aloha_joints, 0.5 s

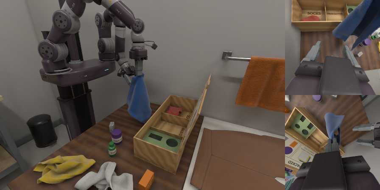R joints -29 38 -11 103 0 50 149, 439 21 343, 1 0 -100, -87 49 -1, 4. L joints -12 -2 61 129 0 -51 0, 351 127 233, 66 -15 -73, -21 -98 0, 75. Torso joints 837. Base. Camera 813 -585 532, -46 79 -41, 87 50 -1
[-0.212, -0.034, 1.068, 2.251, -0.002, -0.892, -0.003, 0.80, -0.508, 0.658, -0.195, 1.795, -0.003, 0.875, 2.593, 0.05, 0.837, 0.000, 0.000, 0.000]

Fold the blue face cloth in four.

[-0.223, -0.031, 1.107, 2.245, -0.002, -0.955, 0.001, 0.80, -0.510, 0.668, -0.193, 1.781, -0.003, 0.880, 2.680, 0.00, 0.837, 0.000, 0.000, 0.000]
